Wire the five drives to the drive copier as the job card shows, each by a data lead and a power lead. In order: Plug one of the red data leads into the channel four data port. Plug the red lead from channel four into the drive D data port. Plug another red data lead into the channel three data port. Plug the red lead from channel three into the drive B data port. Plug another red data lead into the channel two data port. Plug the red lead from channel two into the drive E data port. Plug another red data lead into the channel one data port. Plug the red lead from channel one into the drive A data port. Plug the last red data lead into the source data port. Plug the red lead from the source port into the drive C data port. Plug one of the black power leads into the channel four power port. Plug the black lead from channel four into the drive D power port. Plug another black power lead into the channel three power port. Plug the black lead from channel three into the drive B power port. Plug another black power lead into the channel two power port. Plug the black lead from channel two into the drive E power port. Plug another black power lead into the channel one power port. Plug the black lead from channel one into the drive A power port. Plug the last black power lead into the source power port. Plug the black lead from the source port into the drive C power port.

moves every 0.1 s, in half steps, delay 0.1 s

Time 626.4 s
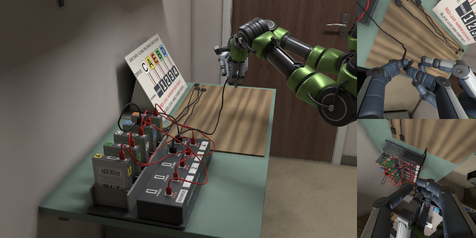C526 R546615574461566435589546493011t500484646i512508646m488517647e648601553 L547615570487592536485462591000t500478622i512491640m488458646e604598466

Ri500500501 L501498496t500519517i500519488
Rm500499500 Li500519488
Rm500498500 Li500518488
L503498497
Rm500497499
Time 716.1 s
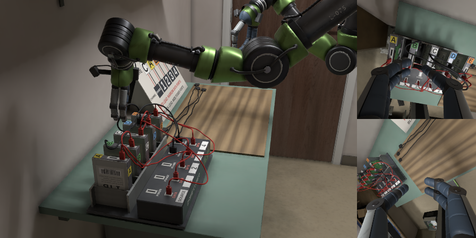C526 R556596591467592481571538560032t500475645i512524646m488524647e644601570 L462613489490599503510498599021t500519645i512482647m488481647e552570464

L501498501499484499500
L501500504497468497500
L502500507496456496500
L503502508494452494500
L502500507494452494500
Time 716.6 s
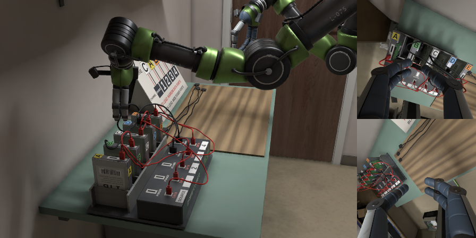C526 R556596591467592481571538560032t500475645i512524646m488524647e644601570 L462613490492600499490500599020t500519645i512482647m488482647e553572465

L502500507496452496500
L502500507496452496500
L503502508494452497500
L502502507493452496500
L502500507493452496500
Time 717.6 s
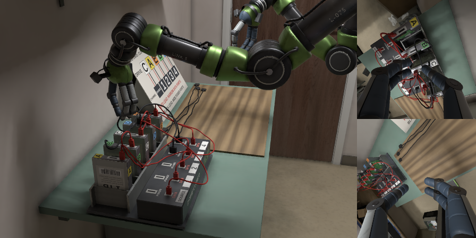C526 R556596591467592481571538560032t500475645i512524646m488524647e644601570 L462614493503599490432509573020t500519645i512482647m488482647e556574470

L502500507493452496500
L502502507496452496500
L502504507496454496500
L501514504497466497500
L501526501
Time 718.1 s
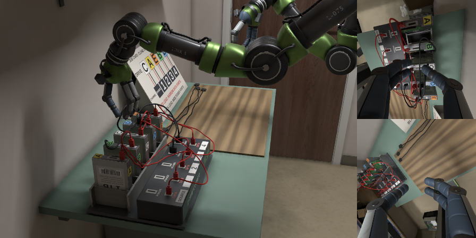C526 R556596591467592481571538560032t500475645i512524646m488524647e644601570 L462615495511599489412515544020t500519645i512482647m488482647e555572474

L503536500
L503538500
L503528500
hold
hold
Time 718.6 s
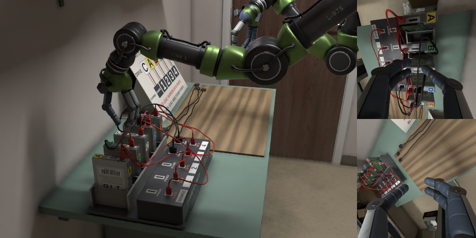C526 R556596591467592481571538560032t500475645i512524646m488524647e644601570 L462621495511599489410515542020t500519645i512482647m488482647e555573474

hold
hold
hold
L501508499
L501518499
L501528499
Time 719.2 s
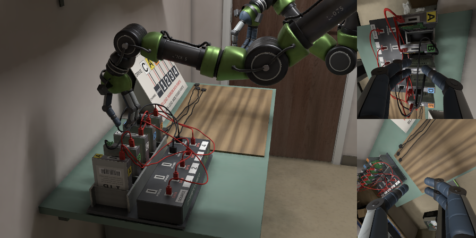C526 R556596591467592481571538560032t500475645i512524646m488524647e644601570 L462622495511599489410515542020t500519645i512482647m488482647e555573474

L501530499
L503532500
L503530500
L503526500
L503520500
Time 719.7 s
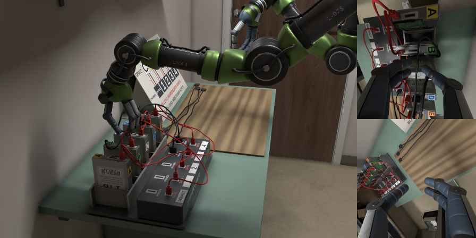C526 R556596591467592481571538560032t500475645i512524646m488524647e644601570 L462629495511599489410515542020t500519645i512482647m488482647e556573474

L501516499
L503512497
L501508499
hold
L503500500
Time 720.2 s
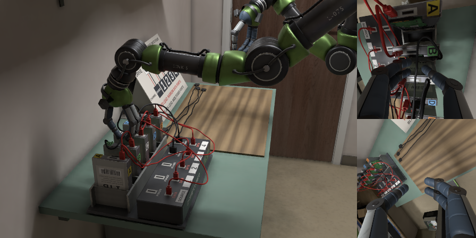C526 R556596591467592481571538560032t500475645i512524646m488524647e644601570 L461632495511599489410515542020t500519645i512482647m488482647e556573474

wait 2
Lt500495500i500505500m500505500
hold
Lt500495500i500505500m500505500
Lt500495500i500505500m500505500
Lt500495500i500505500m500505500
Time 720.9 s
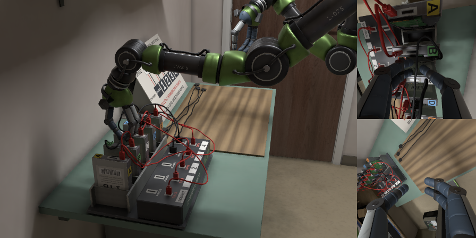C526 R556596591467592481571538560032t500475645i512524646m488524647e644601570 L462632495511599489410515542011t500514646i512486647m488487647e556573474

Lt500495500i500505500m500505500
Lt500495500i500506500m500505500
Lt500495500i500506500m500505500
Lt500494500i500507500m500506500
Lt500498499i500508499m500507499
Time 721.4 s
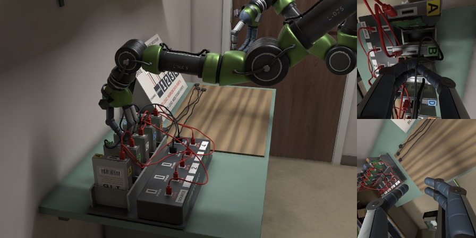C526 R556596591467592481571538560032t500475645i512524646m488524647e644601570 L462632495511599489410515542000t500509646i512492648m488492647e556573474

Lt500495498i500505498m500504499
Lt500490496i500508496m500506497
Lt500486494i500509495m500508496
Lt500486494i500511495m500509496
hold
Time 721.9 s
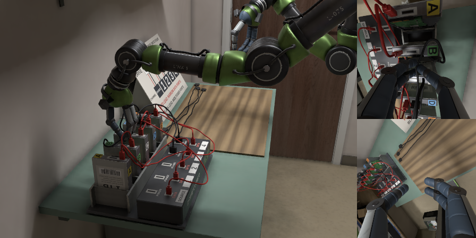C526 R556596591467592481571538560032t500475645i512524646m488524647e644601570 L462632495511599489410515542000t500508647i512494648m488496647e556573474

hold
hold
hold
hold
hold
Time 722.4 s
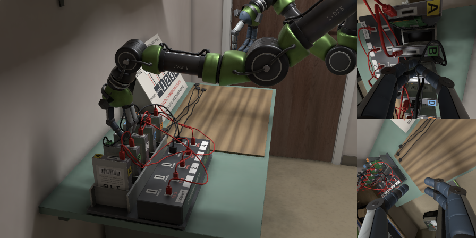C526 R556596591467592481571538560032t500475645i512524646m488524647e644601570 L462632495511599489410515542000t500508647i512494648m488496647e556573474

hold
L503492500
L501484501
L501478501
L501474501
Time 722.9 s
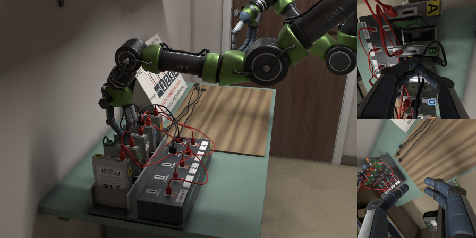C526 R556596591467592481571538560032t500475645i512524646m488524647e644601570 L462631495511599489410515542000t500508647i512494648m488496647e556573474

L503474503
L503474503
L501476504
L500474503
L501468501
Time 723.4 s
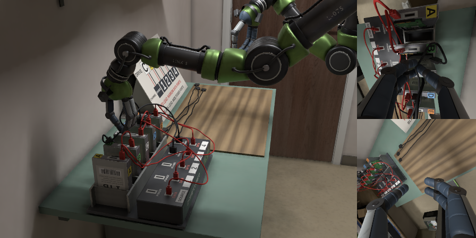C526 R556596591467592481571538560032t500475645i512524646m488524647e644601570 L461627496511599489410515542000t500508646i512494648m488496647e555573474

L501462501
L504458501
L504456501
L504454501
L503454500499500499500
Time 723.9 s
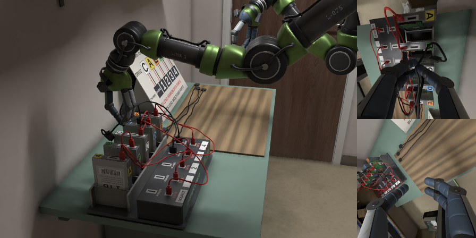C526 R556596591467592481571538560032t500475645i512524646m488524647e644601570 L461620496511599489410515542000t500507646i512494648m488496647e555572474

L503454500
L503454500
L504454501
L504454501
L506454500
